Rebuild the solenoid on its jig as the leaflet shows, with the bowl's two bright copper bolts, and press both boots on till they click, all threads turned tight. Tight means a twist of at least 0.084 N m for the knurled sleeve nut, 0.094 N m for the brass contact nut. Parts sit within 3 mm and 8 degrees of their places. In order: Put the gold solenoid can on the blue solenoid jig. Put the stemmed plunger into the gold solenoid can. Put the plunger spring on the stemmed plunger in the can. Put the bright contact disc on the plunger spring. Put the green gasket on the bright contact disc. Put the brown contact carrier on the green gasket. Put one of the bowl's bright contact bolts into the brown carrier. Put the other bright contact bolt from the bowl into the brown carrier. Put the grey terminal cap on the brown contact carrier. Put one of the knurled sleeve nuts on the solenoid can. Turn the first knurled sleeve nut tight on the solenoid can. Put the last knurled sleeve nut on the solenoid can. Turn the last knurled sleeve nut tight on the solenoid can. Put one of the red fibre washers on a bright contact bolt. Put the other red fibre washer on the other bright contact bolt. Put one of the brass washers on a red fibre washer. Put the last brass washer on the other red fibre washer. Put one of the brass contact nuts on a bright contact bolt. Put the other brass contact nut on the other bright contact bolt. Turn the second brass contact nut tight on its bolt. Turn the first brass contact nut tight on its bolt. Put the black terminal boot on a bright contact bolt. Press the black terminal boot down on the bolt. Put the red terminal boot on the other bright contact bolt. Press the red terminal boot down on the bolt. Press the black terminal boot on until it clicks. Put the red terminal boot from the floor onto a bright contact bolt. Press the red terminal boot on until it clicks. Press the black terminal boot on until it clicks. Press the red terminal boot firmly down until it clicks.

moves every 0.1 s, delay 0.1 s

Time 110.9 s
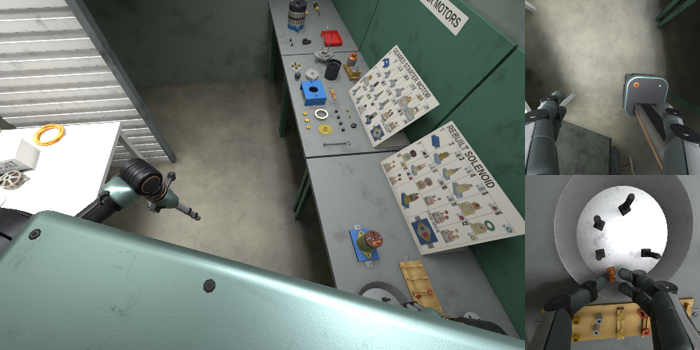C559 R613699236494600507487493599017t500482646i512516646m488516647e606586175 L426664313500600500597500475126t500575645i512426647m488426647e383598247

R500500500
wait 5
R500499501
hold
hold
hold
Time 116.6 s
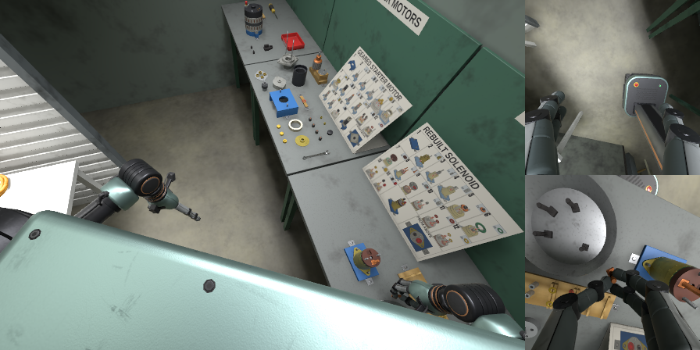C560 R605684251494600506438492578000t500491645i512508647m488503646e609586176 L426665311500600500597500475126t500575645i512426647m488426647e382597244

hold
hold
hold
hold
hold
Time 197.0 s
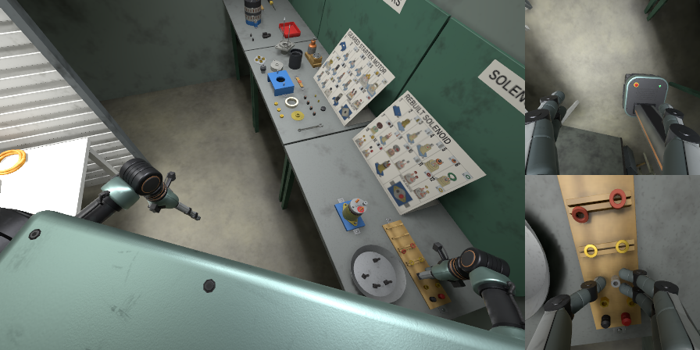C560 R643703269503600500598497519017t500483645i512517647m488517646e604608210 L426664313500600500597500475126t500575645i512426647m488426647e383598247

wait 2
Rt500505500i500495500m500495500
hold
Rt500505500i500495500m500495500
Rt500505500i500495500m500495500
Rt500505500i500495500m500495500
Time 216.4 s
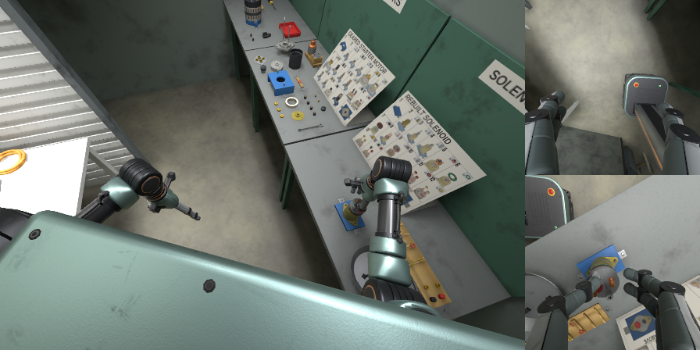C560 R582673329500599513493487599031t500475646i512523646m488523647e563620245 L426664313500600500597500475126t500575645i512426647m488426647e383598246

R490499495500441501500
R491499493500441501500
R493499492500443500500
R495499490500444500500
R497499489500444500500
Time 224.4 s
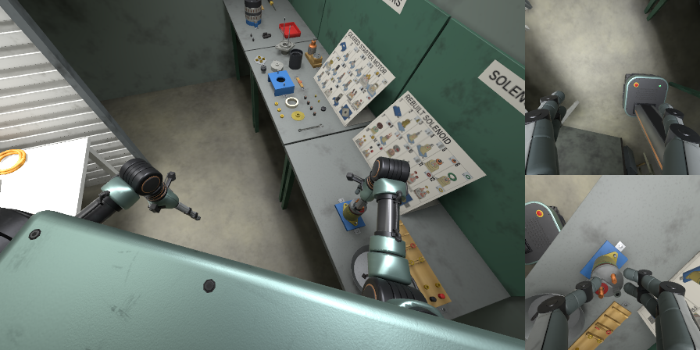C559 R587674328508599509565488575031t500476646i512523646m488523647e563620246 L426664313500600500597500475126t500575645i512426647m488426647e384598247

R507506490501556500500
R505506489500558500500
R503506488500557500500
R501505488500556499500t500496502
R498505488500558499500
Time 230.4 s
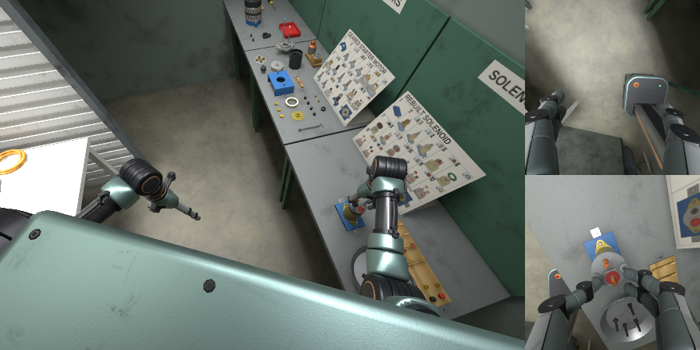C559 R588674323512599497596488474030t500477645i512523646m488523647e562619248 L426664313500600500597500475126t500575645i512426647m488426647e383598247

R496506489500557500500
R494506490499557500500
R494504492499550500500t500492502
R496499495499530499500
R499496497
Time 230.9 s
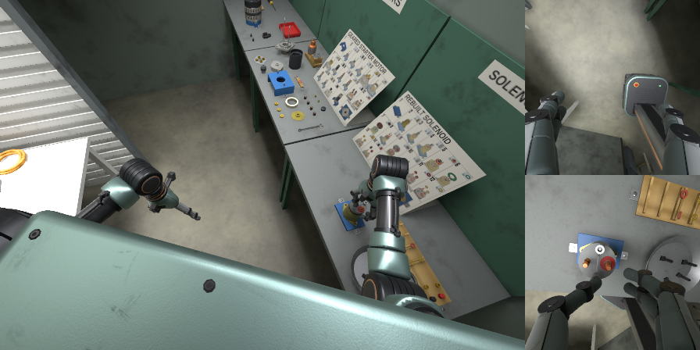C559 R585674318505599489542488410032t500474646i512523646m488523647e563619248 L426664313500600500597500475126t500575645i512426647m488426647e383598247

R500496499
Rt500501500
Rt500505499
R500499498
Rt500504499
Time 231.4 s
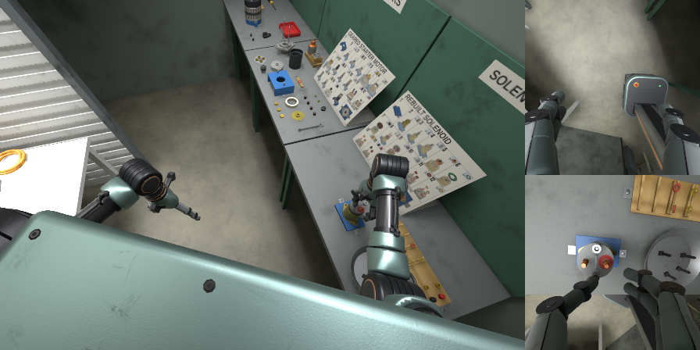C560 R585673318506599488541487409033t500473646i512523646m488523647e562619248 L426664313500600500597500475126t500575645i512426647m488426647e383597246

Rt500502499
R503500501500483500500
R507500504500461500500
R508499506500448500500
R506499508500445500500
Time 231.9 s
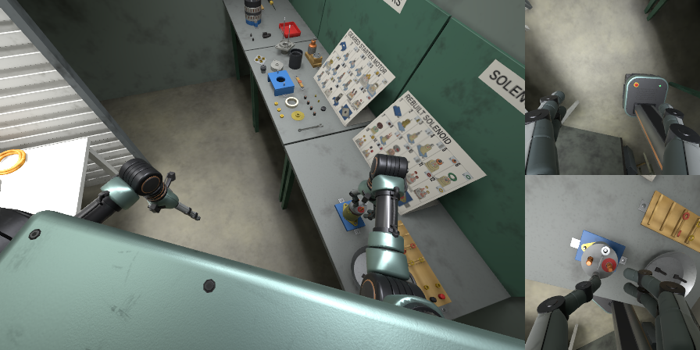C560 R587673319509599491572487432031t500475646i512523646m488523647e562619247 L426664313500600500597500475126t500575645i512426647m488426647e383598246

R504499508500445500500
R503499509500444500500
R500500509501444500500
R498500509501442500500
R496499508500441500500
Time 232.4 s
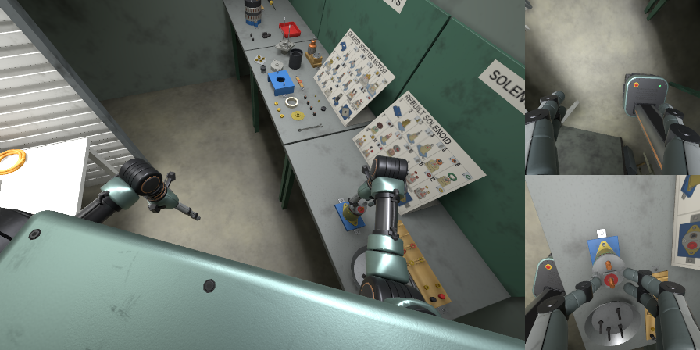C560 R588673326512599505591487539031t500475645i512523646m488523647e562620245 L426664313500600500597500475126t500575645i512426647m488426647e383598246

R494499507500442500500
R492500506500443500500
R491499504500444500500
R491499502501443500500
R490499499501443500500
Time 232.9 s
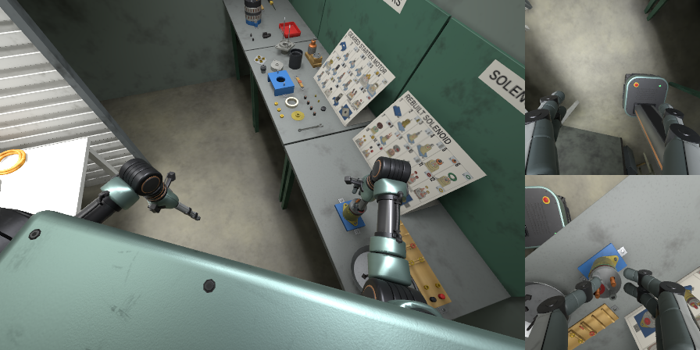C560 R583673329501599513507487599031t500475645i512523646m488523647e563620245 L426664313500600500597500475126t500575645i512426647m488426647e383598246

R490499496500443500500
R491499494500441500500
R492500493500441500500
R493500491500442500500
R495499490500445500500
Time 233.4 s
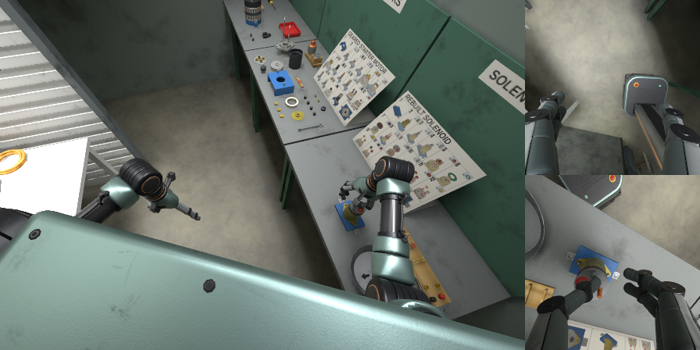C560 R578673326489599507416487552031t500475645i512523646m488523647e564620245 L426664313500600500597500475126t500575645i512426647m488426647e383598246

R498499489500444500500
R500499489500444500500
R502499489501444500500
R503500490501448500500
R502507493500467500500
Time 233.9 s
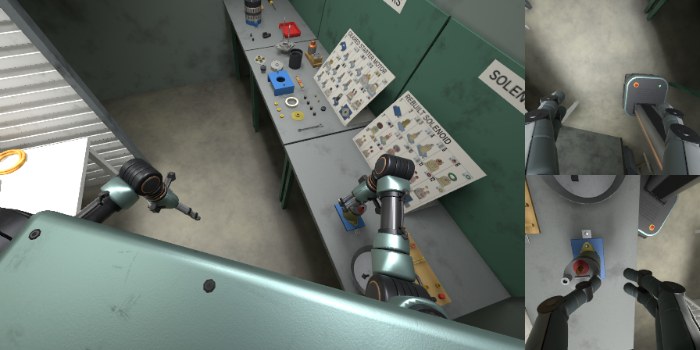C560 R577673321488599495408487462031t500475645i512523646m488523647e565619247 L426664313500600500597500475126t500575645i512426647m488426647e383598246

R500512498500493500500
R498510502500522500500
R496510505499545501500
R497510508499554502500
R498511509499556502500t500495503
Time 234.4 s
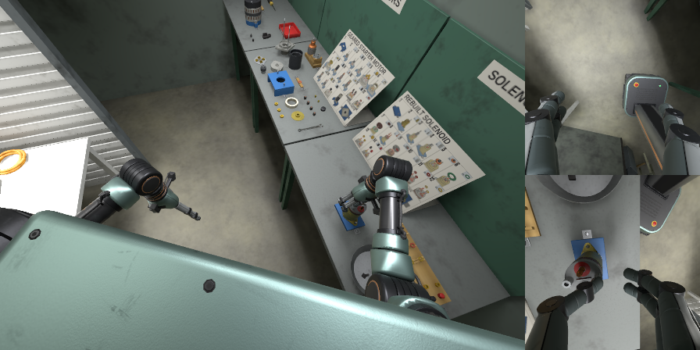C559 R578675324489599500401489496027t500479643i512523646m488523647e565619248 L426664313500600500597500475126t500575645i512426647m488426647e384598247

R500511509500557503500
R501512509500556503500t500493504
R504513509500557503500t500492504
R506514508501557502500
R509515506501557502500t500492504
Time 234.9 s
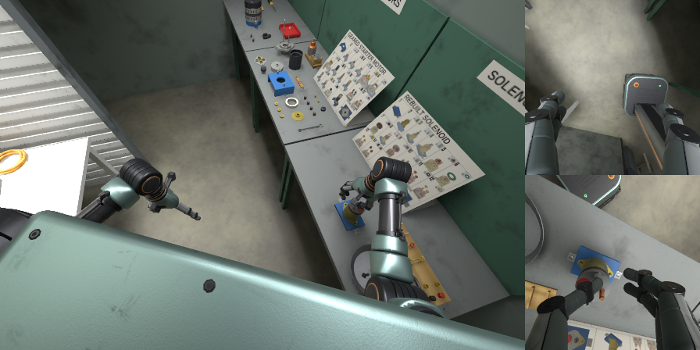C559 R580675329494599510439488579028t500478644i512523646m488523647e565620248 L427664313500600501597500475126t500575645i512426647m488426647e384598248

R510516504501557502500
R511517501501556502500t500492505
R512517499502557502500t500492505
R511517496502557501500t500491505
R510518494501557500500
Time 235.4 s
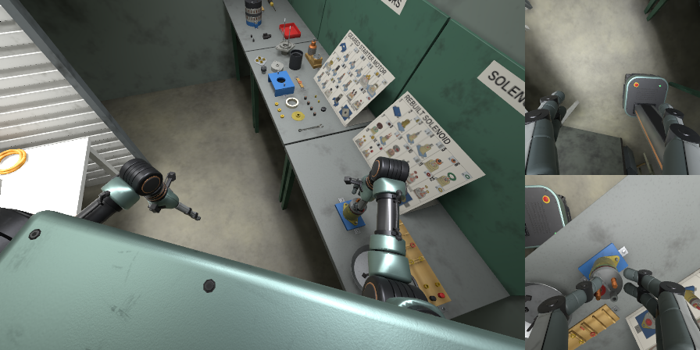C559 R586675330506599510548488587029t500477645i512523646m488523647e564620248 L427664313500600501597500475126t500575645i512426647m488426647e384598248

R509518493501556500500
R508518491501557500500t500490503
R507518489501558499500
R504518488500558498500t500488503
R502518488500557498500
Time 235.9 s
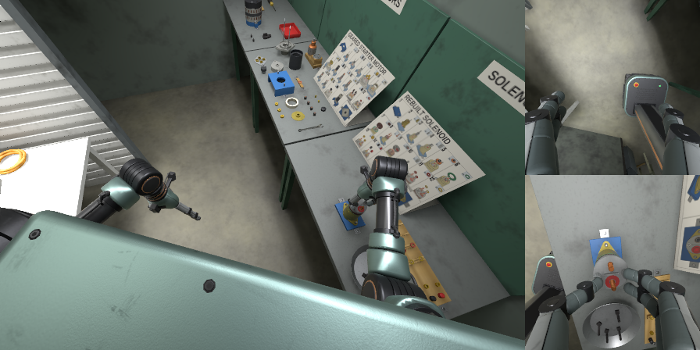C559 R589675325511599500599489502027t500479644i512523646m488523647e564619249 L427664313500600501597500475126t500575645i512426647m488426647e384598248

R500517488500558498500t500486504
R498516488499558499500t500484505
R496516489498558499500t500483505
R494516490497554499500t500482505
R496516492497536499500t500481505
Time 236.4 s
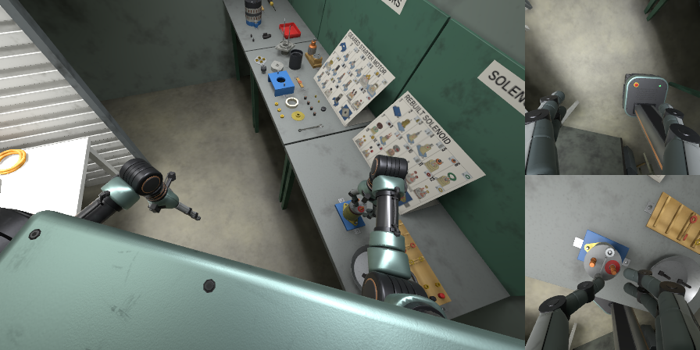C559 R586675321505599491552490415026t500480644i512523646m488523647e564619249 L427664313500600500597500475126t500575645i512426647m488426647e384598247

R499516494497514499500
R500516495497504499500t500480505
hold
R501516495
R501512495t500480506
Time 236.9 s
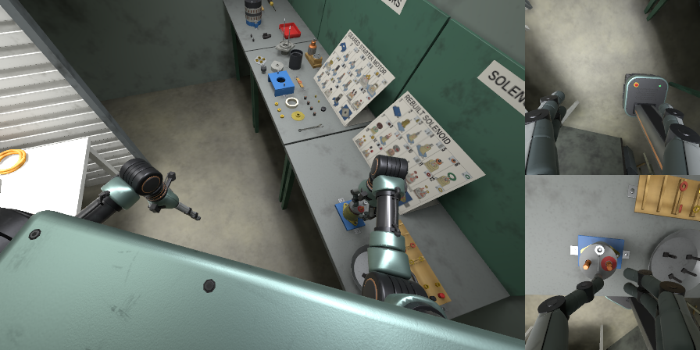C559 R586675320505599491541490409027t500479644i512523646m488523647e564619249 L427664313500600500597500475126t500575645i512426647m488426647e384598248

R501508496t500480506
R500503497t500481505
R499497498
R499495500
R499494501t500491501
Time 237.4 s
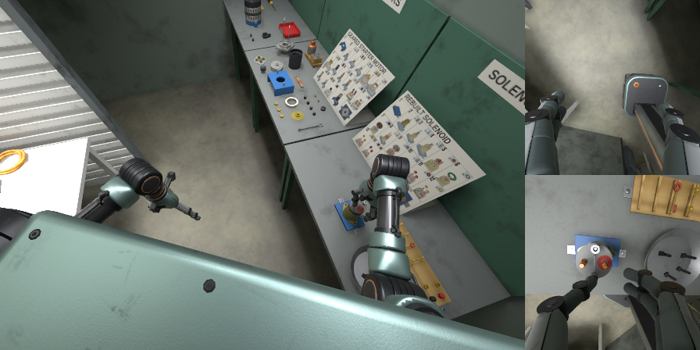C560 R585673318505599488541487410044t500462649i512523646m488523647e563619248 L426664313500600500597500475126t500575645i512426647m488426647e383598247

Rt500509497
R500497498t500514496
Rt500513497
hold
hold
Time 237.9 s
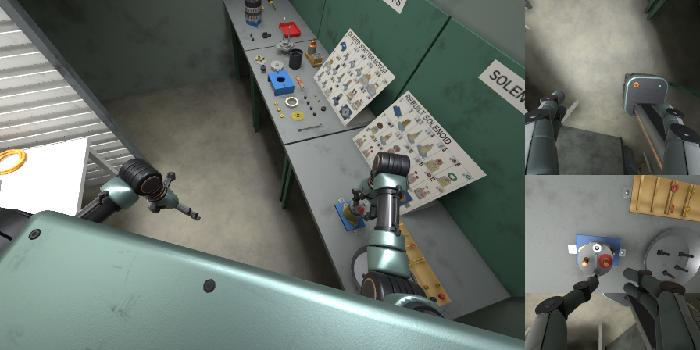C560 R585672318505599488540487409032t500474646i512523646m488523647e563619248 L426664313500600500597500475126t500575645i512426647m488426647e383597247

hold
hold
hold
hold
R501496498
R502492498
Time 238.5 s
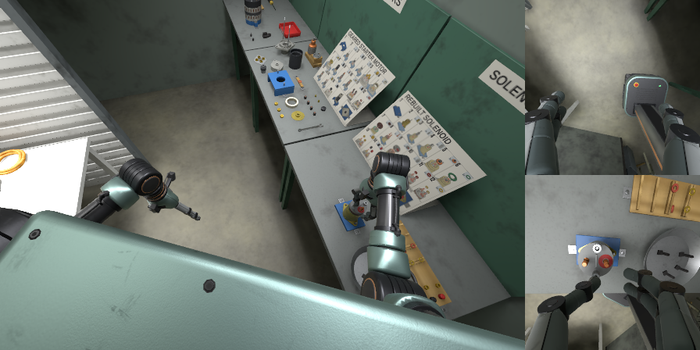C560 R585672318505599488540487409031t500475646i512523646m488523647e563619248 L426664313500600500597500475126t500575645i512426647m488426647e383597246

R507493495
R512496491
R512499491
R508500494
R504500497
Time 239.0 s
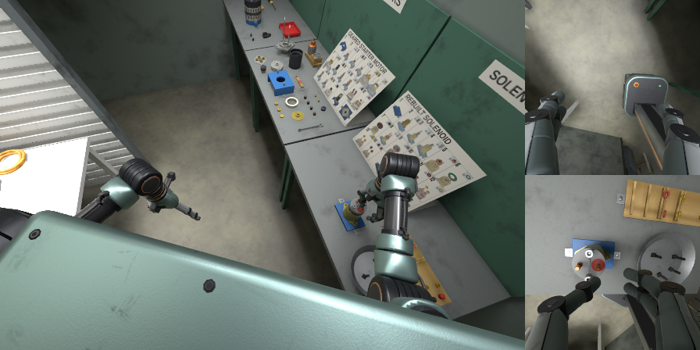C560 R589670315505599488540487409031t500475646i512523646m488523647e566619246 L426664313500600500597500475126t500575645i512426647m488426647e383598246

hold
hold
hold
hold
R500499498
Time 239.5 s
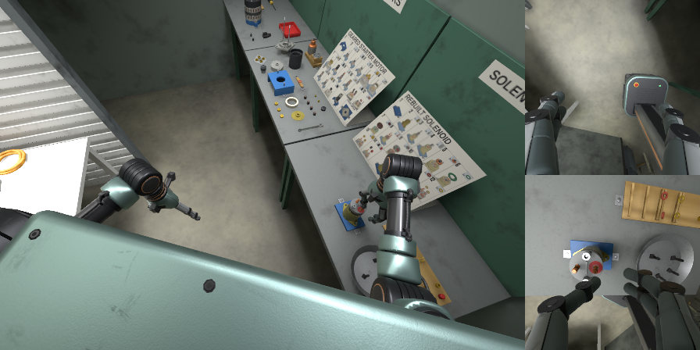C560 R590670315505599488540487409031t500475646i512523646m488523647e567619245 L426664313500600500597500475126t500575645i512426647m488426647e383598246

hold
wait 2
Rt500498501i500503501m500503501
Rt500486504i500515504m500515504
Rt500469504i500529504m500533504
Rt500458499i500541500m500539500
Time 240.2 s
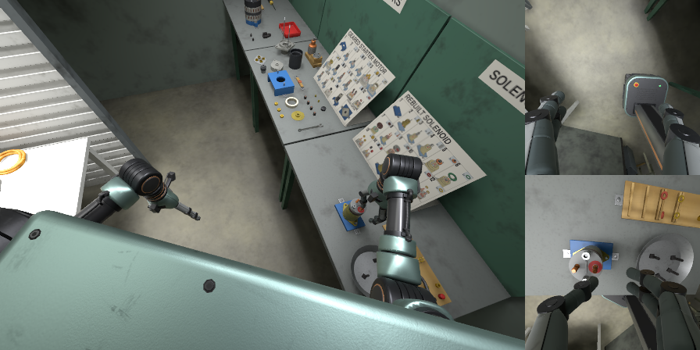C560 R590670315505599488540487409059t500461650i512537650m488538651e567619245 L426664313500600500597500475126t500575645i512426647m488426647e383598246

Rt500467497i500537497m500536496
Rt500479496i500524496
Rt500489497i500511497
hold
Rt500498499
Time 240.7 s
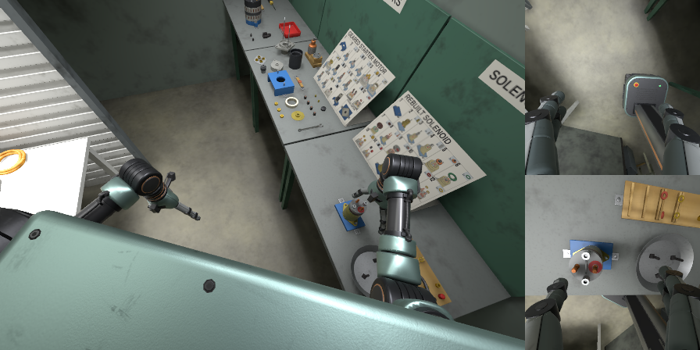C560 R590670315505599488540487409126t500425646i512573647m488573647e567619245 L426664313500600500597500475126t500575645i512426647m488426647e383598246

R502500497501496501500t500508500i500492500m500493500
R505501495502489502500t500512500i500488500m500489500
R509502493502481503500t500511499i500489499m500489499
R512503491503474503500t500509499i500490499m500490499
R514504490504468503500t500507500i500489500m500490500
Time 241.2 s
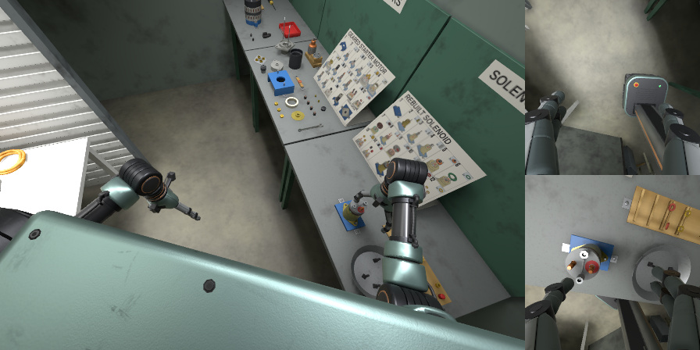C560 R593671313504600492564491423105t500438645i512560647m488560647e571620240 L426664313500600500597500475126t500575645i512426647m488426647e383598246

R515505489504464504500t500506500i500488500m500488500
R515505488505462503500t500505500i500488500m500488500
R516505488506461502500t500506500i500488496m500489498
R516505488505462502500t500507500i500488491m500488492
R515505488505462501500t500508500i500487485m500488487
